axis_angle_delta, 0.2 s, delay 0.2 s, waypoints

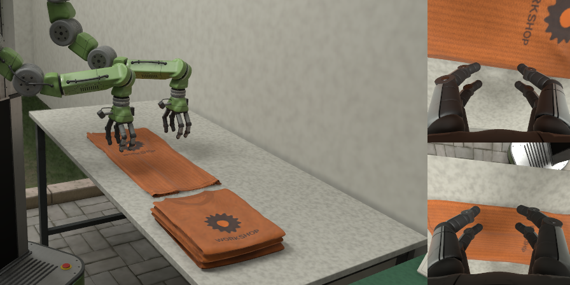R 444 57 111, 0 -1 -100, -88 48 0, 63, tips 19 -40 146, 18 39 146, -18 40 147, -18 -40 146. L 547 317 103, 0 0 -100, -88 48 0, 64, tips 19 40 147, 18 -40 147, -18 -40 147, -18 40 147. Base. Camera 1347 -1475 775, -31 89 -34, 93 36 8

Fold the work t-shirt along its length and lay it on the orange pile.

right position: -2.5 6.5 -4.0; rotation: 0.61 0.05 -0.79 0.8; gripper: 6.4; thumb: 0.0 0.1 0.0; middle: 0.0 0.0 0.0; ring: 0.0 0.0 0.0
left position: -1.4 -0.5 -3.5; rotation: -0.01 -0.05 -1.00 5.0; gripper: 6.4; thumb: 0.0 0.0 0.0; index: 0.0 0.0 0.0; middle: 0.0 0.0 0.0; ring: 0.0 0.0 0.0
base: 0.0 0.0 0.0
